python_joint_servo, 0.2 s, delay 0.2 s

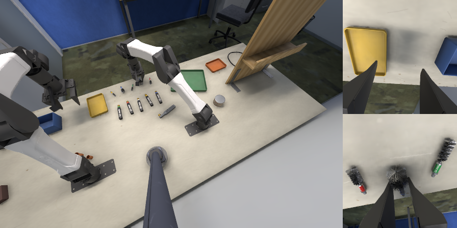R joints 26 58 42 70 98 30, 512 -83 17, 22 -4 -97, 9 100 -2, 27. L joints 2 21 79 76 93 -2, 400 297 125, 8 5 -100, 7 100 6, 75. Camera -102 -28 626, 42 -20 -88, -43 -90 0
right.servo_j([0.449, 1.005, 0.729, 1.226, 1.703, 0.526])
right.gripper.move(0.027)
left.servo_j([0.041, 0.361, 1.373, 1.331, 1.626, -0.037])
left.gripper.move(0.075)

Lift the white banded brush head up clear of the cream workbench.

right.servo_j([0.449, 0.996, 0.731, 1.231, 1.703, 0.526])
right.gripper.move(0.023)
left.servo_j([0.044, 0.329, 1.418, 1.311, 1.613, -0.023])
left.gripper.move(0.054)
